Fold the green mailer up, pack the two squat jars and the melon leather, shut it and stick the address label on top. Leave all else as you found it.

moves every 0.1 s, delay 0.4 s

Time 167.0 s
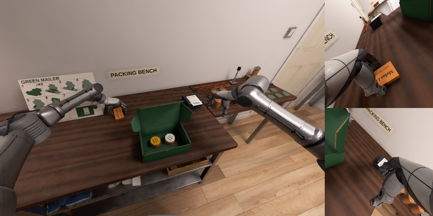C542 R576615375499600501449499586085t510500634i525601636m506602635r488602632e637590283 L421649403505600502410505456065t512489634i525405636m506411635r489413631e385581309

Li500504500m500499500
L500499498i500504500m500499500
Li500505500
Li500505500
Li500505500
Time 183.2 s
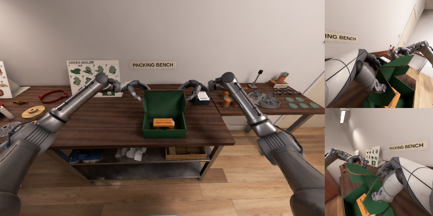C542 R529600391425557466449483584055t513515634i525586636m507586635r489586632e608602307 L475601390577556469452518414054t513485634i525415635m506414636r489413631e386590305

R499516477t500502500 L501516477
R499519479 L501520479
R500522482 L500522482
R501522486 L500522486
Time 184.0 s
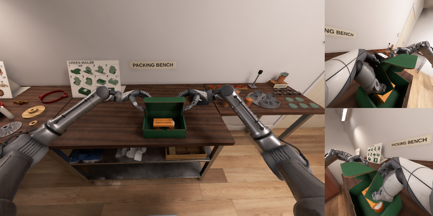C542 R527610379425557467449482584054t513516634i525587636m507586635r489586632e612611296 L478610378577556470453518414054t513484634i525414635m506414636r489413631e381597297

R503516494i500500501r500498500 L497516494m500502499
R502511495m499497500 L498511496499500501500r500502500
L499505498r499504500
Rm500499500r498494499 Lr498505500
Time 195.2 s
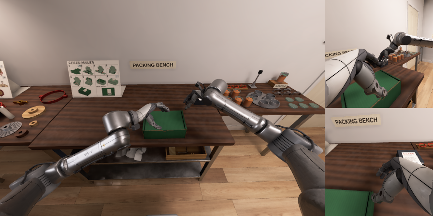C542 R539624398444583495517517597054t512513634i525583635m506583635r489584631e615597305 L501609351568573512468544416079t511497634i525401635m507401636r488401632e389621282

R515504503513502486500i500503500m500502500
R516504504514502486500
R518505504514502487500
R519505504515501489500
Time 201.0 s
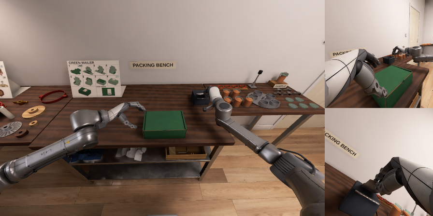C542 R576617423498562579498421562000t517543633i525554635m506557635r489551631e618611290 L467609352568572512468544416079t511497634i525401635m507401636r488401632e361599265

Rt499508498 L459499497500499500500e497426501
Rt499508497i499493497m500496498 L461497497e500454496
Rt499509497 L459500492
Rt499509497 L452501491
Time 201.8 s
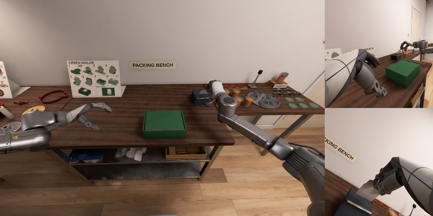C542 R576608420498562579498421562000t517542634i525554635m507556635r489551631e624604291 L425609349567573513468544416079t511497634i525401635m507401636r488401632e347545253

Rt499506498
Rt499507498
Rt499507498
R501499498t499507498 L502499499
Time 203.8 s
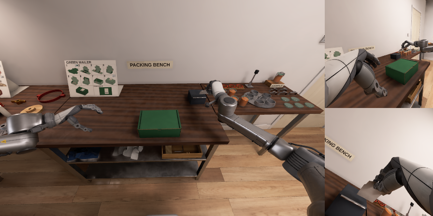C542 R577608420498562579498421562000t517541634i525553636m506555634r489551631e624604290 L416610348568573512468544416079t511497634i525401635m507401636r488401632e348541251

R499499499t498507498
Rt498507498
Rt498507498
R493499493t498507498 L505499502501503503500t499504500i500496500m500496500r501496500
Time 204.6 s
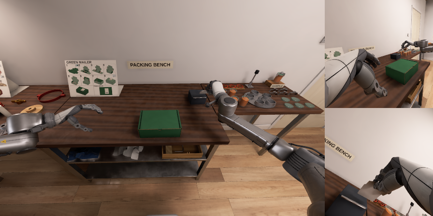C542 R576608420498562579498421562000t517541635i525554636m506555634r489551631e624604290 L416610348567573512467544416080t511497634i525401635m507401636r488401632e347541251

R456499465503500500500t498509496e484519498 L522499516503515512500
R455499465503499500500t498510497e481520500 L523499515503515512500
R455498466503499500500t498510497e479520501 L523499515503514513500
R456499466502500500500t498510497m500497499e476520501 L523499516504514513500
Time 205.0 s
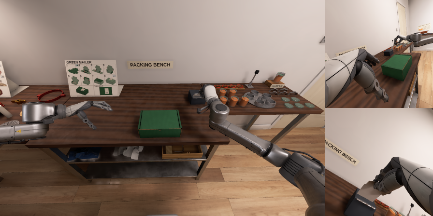C542 R558608406498558581499419558000t517541634i525554636m506555634r489551631e620611288 L425611355554584502442539428104t509510633i525389635m507389636r489388632e351542265

R456499466502500500500t498509497i498494498e473520501 L523499516504515513500
R456499466503500500500t497509497e471521501 L523499515503515513500
R456500466503499500500t497509497m500496498e469520501 L523499515503515513500
R455500468503499500500t497510497e466519501 L523499515503515512500
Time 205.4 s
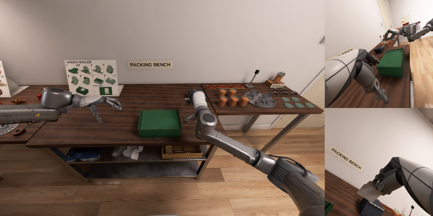C542 R541607394498555583498417555000t517542634i526554636m506555634r489551631e615617287 L433611361540592496425531442104t509510633i525391636m507388636r489387632e356539277

R455501471503500500500t497510497e463518502 L523500514503515512500
R453503476t497510497e459516504 L523501514504515513500
R451506485t497510497e456513507 L523500514504514513500
R458507492t497509497e463508507 L524499514504514513500
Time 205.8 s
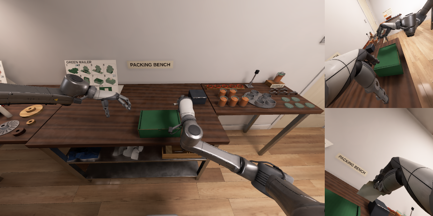C542 R522607379497552585498415552000t517542634i525553636m507555634r489551631e603626287 L441611368521598494409517462104t509510633i525391636m507388636r489387632e367533293

R478504496t498510497 L524500514503515513500
Rt498510497 L520500512503512510500
R502499499500499501500t498508497i499495498 L512499506502506506500
Rt498507498i499496499m499497499
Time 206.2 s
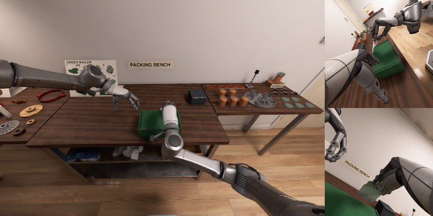C542 R502609371498550587498413550000t517542634i525553636m507554634r489551631e585633288 L450612374502600496401501483104t509510633i525391636m507388636r489387632e381528306

Rt498507498
Rt498508498i499498499
Rt498507498i499496499
Rt498507497
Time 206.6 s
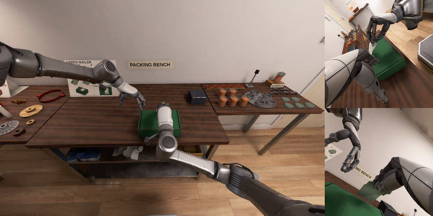C542 R498610370497550587498413550000t517541634i525553635m507554634r489551631e580634289 L455613378489599500401489497104t509510633i525391636m507388636r489387632e393525315

R502500501t498506497i499495498
R502500501t498506497
Rt498507498
Rt498507498m500498499
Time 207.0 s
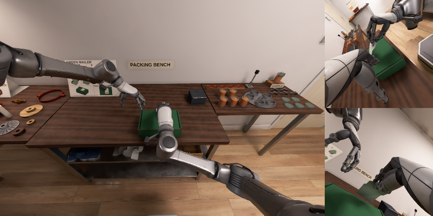C542 R499610370497550587498413550000t517542635i525554636m506554635r489551631e580634289 L456613378489599500401489497104t509510633i525391636m507388636r489387632e394525315

Rt498507498
R500499498t498507498 L501499498
R496500497t498507498 L501500494500500499500
R491500496500499500500t498507498 L502502490500499498500
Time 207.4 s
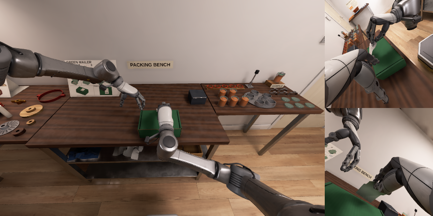C542 R499610371497550587498413550000t517541634i525553635m506554634r489551631e581634289 L455613378489599500401489497104t509510633i525391636m507388636r489387632e394525315

R492501496t498507498 L504504491500499497500
R497503497t498507498 L507505496500500497500
R501507497499500500500t498507498 L512507499500500497500
R502511496497500500500t498507498 L517509500500500496500
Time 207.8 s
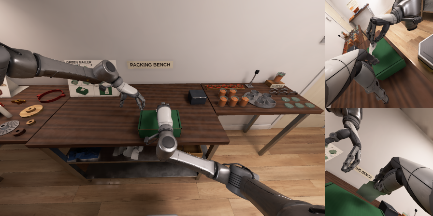C542 R498611370497550586498413550000t517541634i525554635m506554634r489551631e580634289 L456613377490600500401490496104t509510633i525391636m507388636r489387632e393525314

R502513495495500500500t498507498 L521511500500500495500
R501514494495500500500t498507498 L525513499501500495500
R501514493494500500500t498507498e501502496 L529514499501500496500
R501514492494500500500t498507498 L532516500
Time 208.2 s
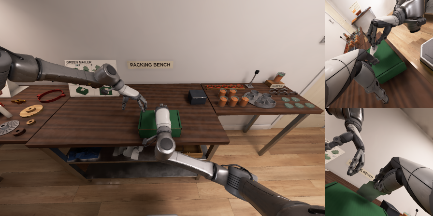C542 R496613369496551586498414551000t517541634i525554635m506554634r489551631e579635288 L459616376495600500400495496104t509510633i525391636m507388636r489387632e392528314

R501514493493500499500t498507498 L530516501500500498500
R501514494493500499500t498507498 L526517500500500498500
R500511494494500500500t498507498 L518516499
R500509495495500500500t498507498 L511513498501500499500
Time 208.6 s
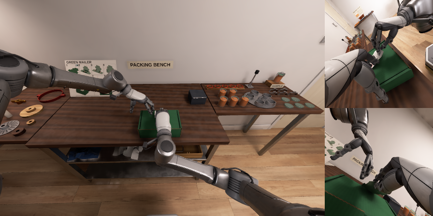C542 R496620366496559581498419559000t517541634i526554635m506554635r489551631e579637285 L472623377501600500400501496104t509510633i525391636m507388636r489387632e397535319

R500506497t498507498 L505510499
R501504498499500500500t498507498 L501510499i500495498m499499500
R501502499t498508498 L500510499m499498500
Rt498509497i498495498 Lt500497501i500494498m499497500
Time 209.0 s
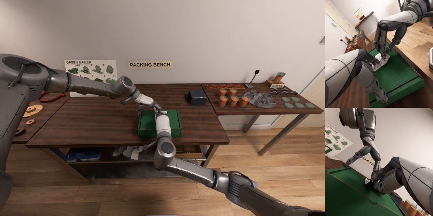C542 R496626364497565576497424565000t517541634i525554635m506554635r489551631e578639283 L480629377503600499400503496104t509510633i525391636m507388635r489387632e401540322

Rt498510496i498494498 Lt501496502i500494498
Rt498510497 Lt501495502i500493498m499496501
R501499500499500500500t498508498i499495499 Lt501494502i500496499
R501498501498500500500t499503499i500498499m500499499 Li501500500
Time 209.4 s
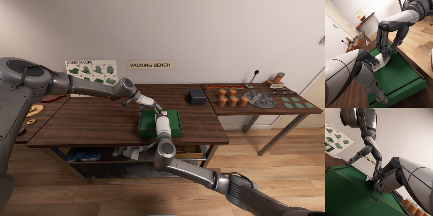C541 R496628365497566575497425566000t517541635i525554635m506554635r489552631e578639283 L481630378504600501400504496104t508513632i525391636m507389635r489387632e401543324

R501497502496500500500t500499500i500501500m500501500r500501500 L500510499t501493502i500503501m498496501
R501496503495500500500i500503501 Lm498496501
R501495503495500500500i501507502m500502501r500502500 Lt501493502
R501495503495500500500t500500499i501504500m500502500r500502500
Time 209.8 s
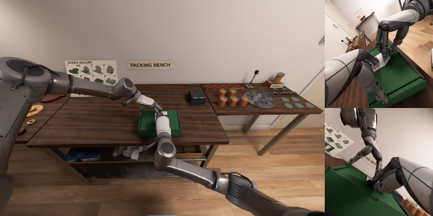C541 R496627365497567574497426567000t517541635i525554636m506554634r489552631e578639283 L481630378504600501400504496104t508513632i525385634m507388635r489387632e402542324

R501495502496500500500t500498500i501507501m500503500r500503500 Lt501492502i500498499
Rt499494499i500508499m500508500r500508500 Lm499499501
R501497499499500500500t499493500i500509500m500508501r500509500 Lt501491503i500497499m499500502
R501497499t499494499i500508499m500507501r500510500
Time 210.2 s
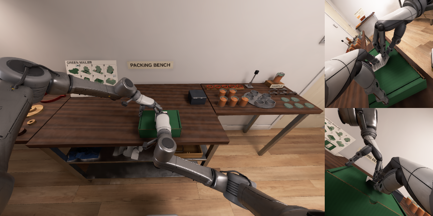C541 R496626366497572569497431572000t517539635i525556636m506555635r489553631e576639284 L481630378504600501400504496104t508512632i525389635m506386635r489387632e402542324

R501496498i500505500e501498504 Lt501490503i500496499
Lm499501501
R502496497 Li500499500
Rt500501500 Lt501490503m499502501
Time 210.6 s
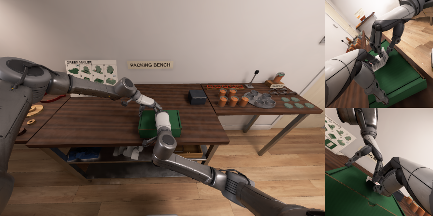C541 R496625366497574567496433574015t516532635i525563636m506564635r489563631e575638285 L481630378504600501400504496104t509512632i525389635m506385636r489387632e402542323

R501496496
Rt500502500 Lm499502501
R501497497 Lt501490503i500499500m499502501
R501497497t501503499 Lt501489503m499503501
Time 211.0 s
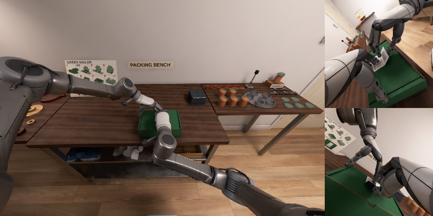C542 R496625366497574567496433574018t515531634i525565636m506565635r489566631e576638286 L481630378504600501400504495104t509512633i525387634m507385636r489387632e401542323

R501497497
R501497497
R500496497t500503499
R500496497 Lm499504501
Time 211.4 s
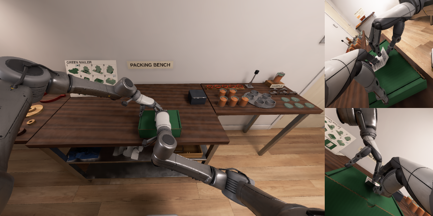C541 R496624366497574567496433574017t515532635i525565636m506565635r489566631e575638286 L481630378504600501400504495104t509511633i525388635m507386635r489387632e401542323

R500496497 Lt502488503
hold
R500496497
Rt501503500 Lm499505501
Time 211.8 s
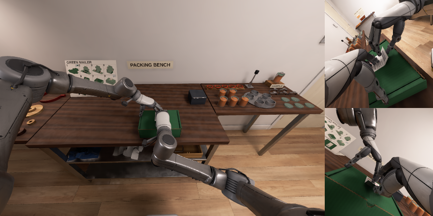C541 R496624365497574567497433574016t516533634i525565636m506565635r489566631e575638286 L481630378504600501400504495104t509511633i525387635m507386635r489387632e402542323

R500497497
R501499498t500501501 Lt502487503
R501499499 Lm499506502
hold
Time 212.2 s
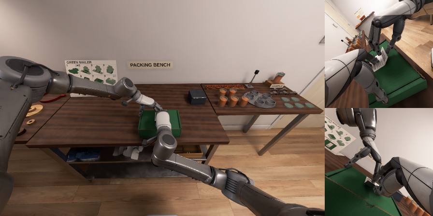C541 R496623365497574567497433574015t516534634i525565636m506565635r489566631e575638286 L481630378503600501400504495104t509511633i525387635m507386635r489387632e402542323

R500499499 Lt502486504m499507502
hold
R501499500 Lm499508502
R501499500
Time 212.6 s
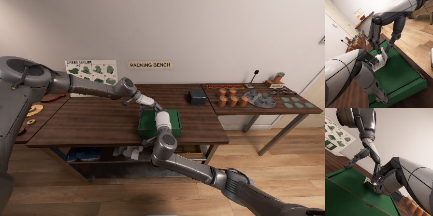C541 R496623364497574567496433574013t516536635i525565636m506565635r489566631e575638286 L481630378503600501400503496104t509511633i525387635m506386635r489387632e402542324

hold
Lm499508502
hold
hold
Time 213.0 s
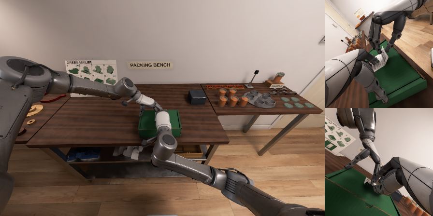C541 R496622364497574567496433574013t516536635i525565636m506565635r489566631e575638286 L481630378503600501400503496104t509511633i525387635m506386635r489387632e402542324

Lm499509502
R500500500 Lt502486503
hold
hold
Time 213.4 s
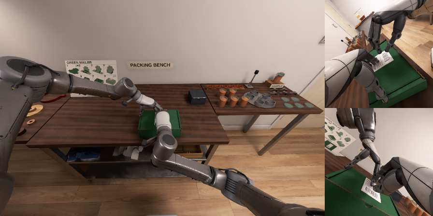C541 R496622364497574567497433574013t516536635i525565636m506565635r489566631e575638286 L481630378503600501400503496104t509511633i525387635m506386635r489387632e402542324

Lm500510502
Lt502485504
hold
R501496492501500500500 L500508499499500504500
R501488474503500500500 L502503500498500511500m499510502
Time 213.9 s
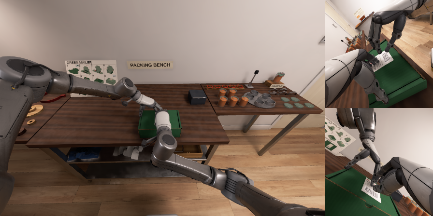C541 R496622364497574567497433574013t516536635i525565636m506565635r489566631e575638286 L481630378503600501400504496104t509511633i525387635m506386635r489387632e402542324

R506482462505500500500e504506488 L502500506498500513500
R515481462506500500500e512505487 L499501515499500510500t499505499m498509503
R525485470505500500500e523503485 L497504519t498512497
R536490480504500500500e536499482 L497506513t498512497
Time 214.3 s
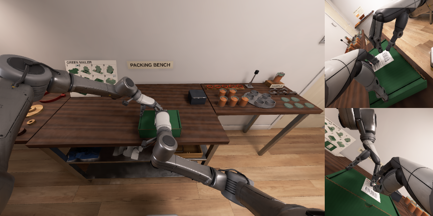C541 R496621361497573568496432573013t516536635i525565636m506565635r489566631e575638285 L481629378501600501400501496099t510502635i525387635m507387635r489387632e403541324

R545493486504501500500e547494480 L497506500t499508498m497504502
R550494487505501500500e553490478 L498506485m497502502
R550493487505500500500e555487475 L499507474m498501501
R549493487504500500500e554483472 L499507468m500500501
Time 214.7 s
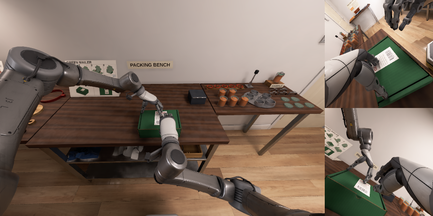C541 R503613347496568573497427568013t516536635i525565636m506565635r489566631e579641279 L481628383493600500400493497099t509505635i525387635m508392636r489387632e411537327

R539494489503500500500e544483476 L499507466m501499501
R520497494e523490488 L499507466m501498501
Re505497498 L498507467m502497501
L498507468m503497501
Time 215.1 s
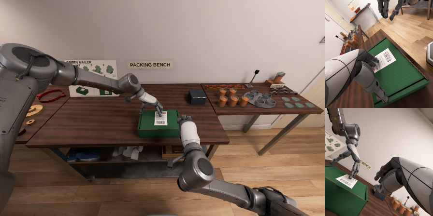C542 R524610342496563577497423563013t516536635i525565636m506565635r489566631e601637269 L482628377493600501400493495104t509510633i525387635m503393636r488387632e408535325

L498506473m504497501
L499506483
Lm505499500
Lm505500500
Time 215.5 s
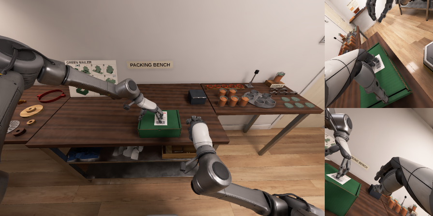C542 R532610340496562579497421562013t516536635i525565636m506565635r489566631e613632263 L482628365492600501400492494104t509510633i525387635m502390636r488387632e404530322

Lm506500500
R509497501t500498500i500502500m500502500r500502500 L496498497m505501501
R527493504t499495500i500506500m500506500r500505500 L490484496m505501501
R533491504t499492500i500509500m500509500r500509500e534476490 L482473497m502502501
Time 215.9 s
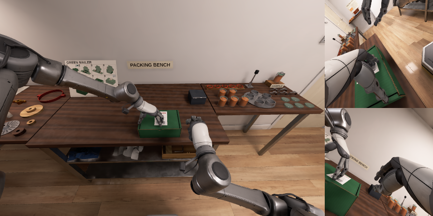C542 R532610340496562579497421562013t516536635i525565636m506565635r489566631e612633263 L482629360492600501400492495104t509510633i525387635m504387635r489387632e402528321

R520494500t498490500i500511500m500511500r500511500e521484495 L472472496m498501500
R505497499501501500500t498489499i500511500m500511500r500511500e506495500 L463478495m497500500
Rt498490499i500509500m500509500r500509500 L457482496m497500499
L455483497
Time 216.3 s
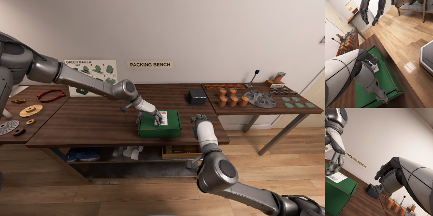C542 R539608341496562578497422562020t516533635i525569636m506569635r489569631e618629261 L479625359491600500401491495104t509510633i525387635m510387636r489387632e402525319

L457483496
Rt500499500 L458483495
L458483495
L465486497e480502482
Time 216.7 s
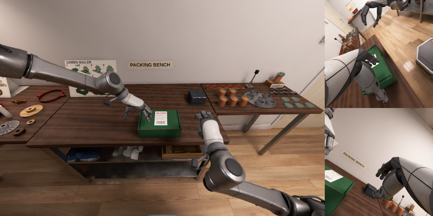C542 R542607342497561579497421561045t514520634i525582636m506581635r489582631e623625260 L464616358490600500401490496104t509510633i525387635m507387635r489387632e391519311

L482492498e490504492
hold
L501500500
hold
